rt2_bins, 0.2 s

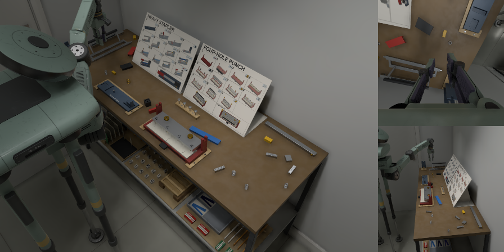R 645 534 199, 0 0 -100, -97 -26 0, 27. Base. Camera -123 -926 1201, 48 49 -73, 71 -70 0

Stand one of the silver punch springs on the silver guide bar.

0 126 126 120 128 128 139 197 128 128 128
